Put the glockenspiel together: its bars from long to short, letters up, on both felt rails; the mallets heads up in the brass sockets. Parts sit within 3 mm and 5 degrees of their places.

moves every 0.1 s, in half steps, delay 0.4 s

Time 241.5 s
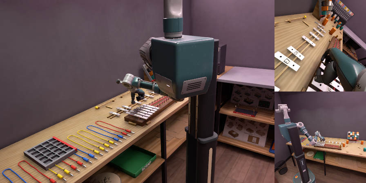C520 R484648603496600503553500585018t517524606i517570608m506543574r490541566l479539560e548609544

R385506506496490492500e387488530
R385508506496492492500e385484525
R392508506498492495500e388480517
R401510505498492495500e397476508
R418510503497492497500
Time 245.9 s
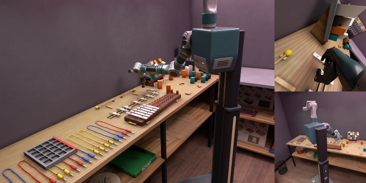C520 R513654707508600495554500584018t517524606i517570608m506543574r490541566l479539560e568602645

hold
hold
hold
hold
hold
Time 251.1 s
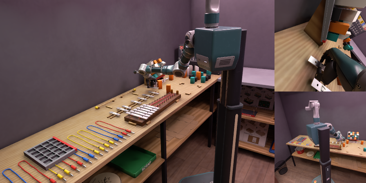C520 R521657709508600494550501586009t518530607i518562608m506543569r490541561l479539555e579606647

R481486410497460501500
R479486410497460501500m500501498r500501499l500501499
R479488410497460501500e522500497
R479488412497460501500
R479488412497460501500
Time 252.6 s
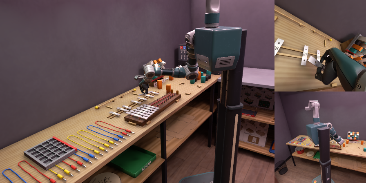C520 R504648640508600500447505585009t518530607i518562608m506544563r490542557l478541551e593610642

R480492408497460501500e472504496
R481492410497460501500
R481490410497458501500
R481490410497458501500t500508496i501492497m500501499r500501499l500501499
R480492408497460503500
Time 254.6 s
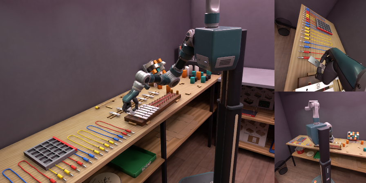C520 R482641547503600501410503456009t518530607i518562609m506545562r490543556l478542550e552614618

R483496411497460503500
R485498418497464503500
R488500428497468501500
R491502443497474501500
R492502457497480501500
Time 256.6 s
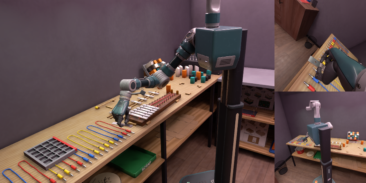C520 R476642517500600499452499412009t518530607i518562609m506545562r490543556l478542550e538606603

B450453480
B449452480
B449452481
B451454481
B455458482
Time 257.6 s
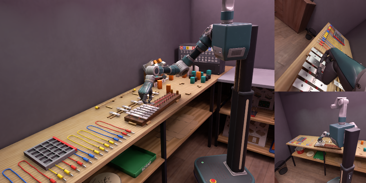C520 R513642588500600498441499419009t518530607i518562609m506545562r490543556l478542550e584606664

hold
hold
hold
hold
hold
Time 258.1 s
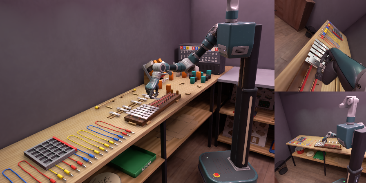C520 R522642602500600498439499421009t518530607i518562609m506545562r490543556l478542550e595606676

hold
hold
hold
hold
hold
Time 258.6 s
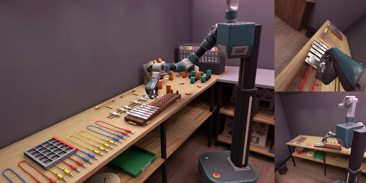C520 R521642602500600499439499421009t518530607i518562609m506545562r490543556l478542550e595606676

hold
R502504501
R503510503
R502520505
R504526508
R502524505
R502514501
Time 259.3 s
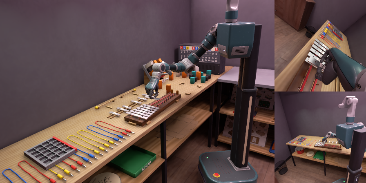C520 R521643602500600499439499421009t518530607i518562609m506545562r490543556l478542550e595606677

R503506499
R503502499
hold
hold
hold
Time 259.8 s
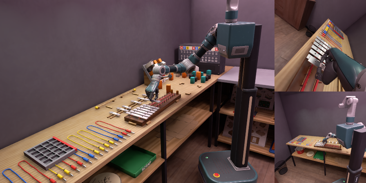C520 R521648604500600499439499421009t518530607i518562609m506545562r490543556l478542550e597607677

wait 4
R504504499502500501500
R506510500503500503500
R509516503502500505500
R509520503502500505500
R508522503503500503500
R504522499
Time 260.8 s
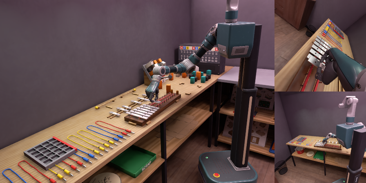C520 R522649604499600500439499421009t518530607i518562609m506545562r490543556l478542550e597608677

R503520499
R503518499
R503512499
R503506499
R503502499
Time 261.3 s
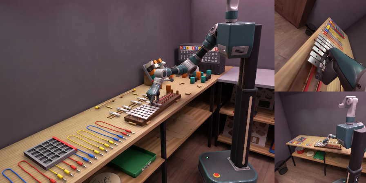C520 R523655605497600501439499421009t518530607i518562609m506545562r490543556l478542550e599609678

hold
hold
hold
hold
Rt501504498i501496498
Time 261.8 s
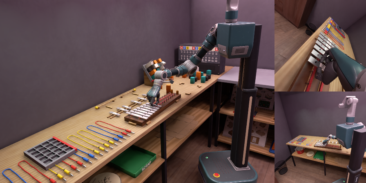C520 R523657605497600501439499421009t518530607i518562609m506545562r490543556l478542550e600610677

R503498499t500500499i500499500
Rt500499500i500501500
Rt500498500i500502500
Rt500497501i500503500
Rt500498500i500504499m500499505r500498504l501498503
Rt500500499m500499506r500499504l500499503
Rm500500506r500497504l501498505
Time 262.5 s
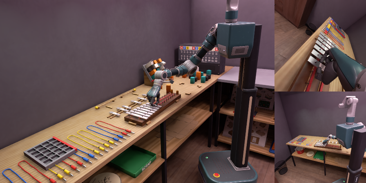C520 R523656605497600501439499421011t518529607i518563609m506545562r490543556l478542550e600610677

R503494499t499496500i499506500m500499505r500498503
R501486498t499496500i499506500m500499505r500498503l500500503
R501476498i499503500m500499504r500500502l500500503
R501464498r500500502l500500502
R503462499i500499500r500500502
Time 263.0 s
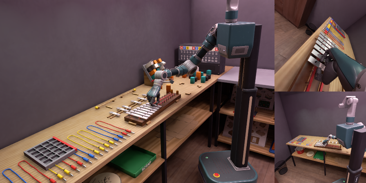C520 R523656605497600501439499421015t518526606i518568608m506544570r490540561l479540556e600610678

R503468499r500500502l500500501
R503482499
Rr500501501
Rm500500501r500501501l501499501
hold
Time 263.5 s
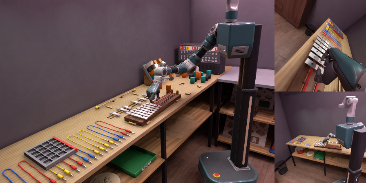C520 R523649605497600501439499421019t517523606i517570608m506543574r490539564l478540558e598608679

hold
B499499503
B495496514
B489492529
B483488545
B479484557
B475481566
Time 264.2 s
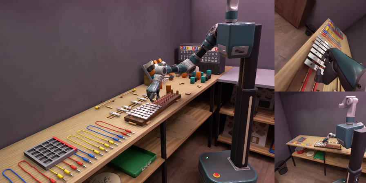C520 R523648604497600501440499420019t517523606i517570608m506543575r490540566l479539560e598608678

B473479572
B472478575
B473478575
B475480571
B478483563
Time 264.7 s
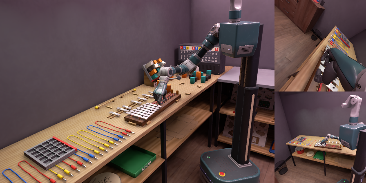C520 R539648586497600501456499410019t517523606i517570608m506543575r490540566l479539560e598608673

B481486552
B486489539
B491493525
hold
hold
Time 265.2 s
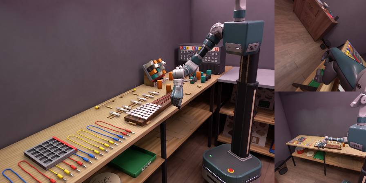C520 R564648567497600500480499402019t517523606i517570608m506543575r490540566l479539560e600608665

hold
hold
hold
hold
hold
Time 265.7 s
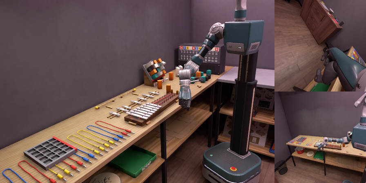C520 R570648563497600500486499401019t517523606i517570608m506543575r490540566l479539560e600608664

hold
R503488499
R503474499
R502458501
R501446503
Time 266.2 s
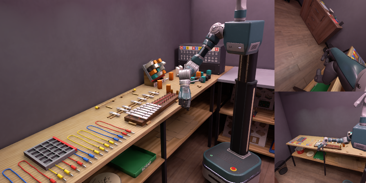C520 R570648563497600500486499401019t517523606i517570608m506543575r490540566l479539560e600608664

R500426506500502500500
R498408512500506500500
R491398524500510500500
R486396538500514500500
R481400553500518500500
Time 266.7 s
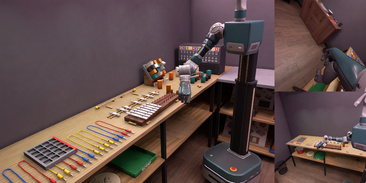C520 R570636564497600499485499401019t517523606i517570608m506543575r490540566l479539560e597606664

R474408565501522498500
R472420577501526498500
R471430585501528498500
R471440592502528501500
R471448598502528501500
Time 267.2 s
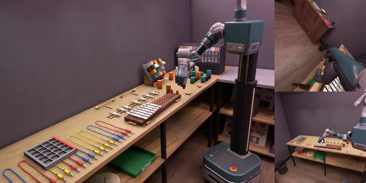C520 R566610575497600499471498404019t517523606i517570608m506543575r490540566l479539560e590600670

R474456601500528500500
R475462604501528498500
R477466606501526498500
R476470608502526501500
R480474610502526501500
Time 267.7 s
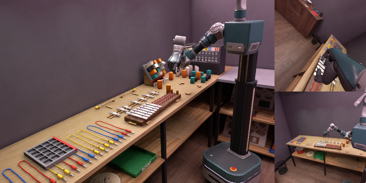C520 R558595600497600499448498415019t517523606i517570608m506543575r490540566l479539560e587596685

R482478610501526498500
R485482612501526498500
R487484612500526500500e537486581
R489486613500526500500e544488579
R489488613500524500500e548488574
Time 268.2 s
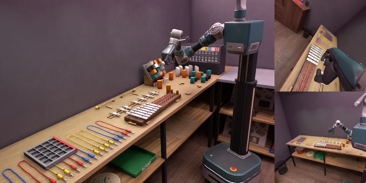C520 R551588628498600500429498430019t517523606i517570608m506543575r490540566l479539560e590592706

R491490614502524501500e552492568
R495492615502524501500e555502554
R497494614503526499500e557512542
R499498614501526498500
R501500615501526498500
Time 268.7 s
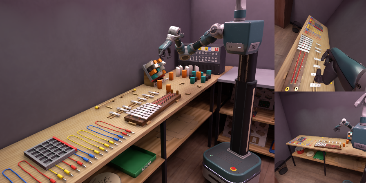C520 R548585658498600500415498447019t517523606i517570608m506543575r490540566l479539560e602589726

R502502618502524501500e560510534
R505502617502524501500e557506531
R507504617503524499500
R509506616501526498500
R510508614500526500500
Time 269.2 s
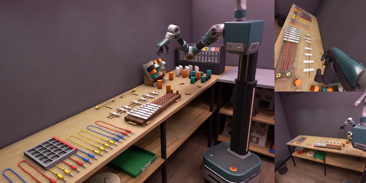C520 R547584688498600500405498468019t517523606i517570608m506543575r490540566l479539560e617592735

R514510614500524500500
R516514614503524499500
R519516613503526499500
R520518611501526498500
R522520610500526500500
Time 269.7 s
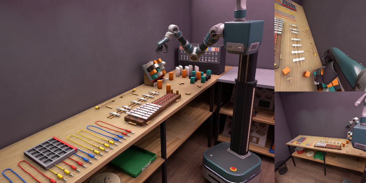C520 R549585719498600500401498489019t517523606i517570608m506543575r490540566l479539560e628597737

R524522611500526500500
R527524609503526499500
R527528608503526499500
R530532604500526500500
R533538603500526500500
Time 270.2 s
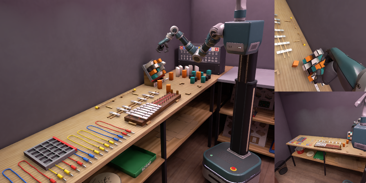C520 R554590748499600500401499512019t517523606i517570608m506543575r490540566l479539560e636599737

R534542599502526501500
R534548595503526499500
R535558591501526498500
R535566585500526500500
R534574576502524501500
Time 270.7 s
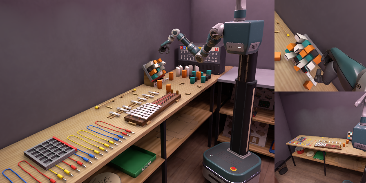C520 R562599776499600500406499535019t517523606i517570608m506543575r490540566l479539560e642601738

R531584567503522499500
R527594554503520499500
R521600542502516501500
R513600524500510500500
R507592511500506500500
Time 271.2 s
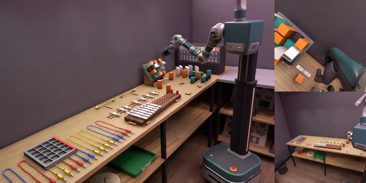C520 R571617798500600500416500554019t517523606i517570608m506543575r490540566l479539560e647603736

R503572503
R501554498
R499538497502500501500
R499528496
R501514498
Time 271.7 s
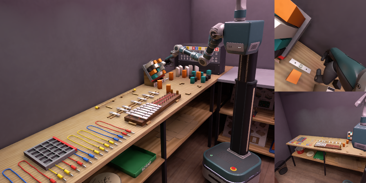C520 R574641806500600499421500562019t517523606i517570608m506543575r490540566l479539560e648608731

R501504498
hold
hold
hold
hold
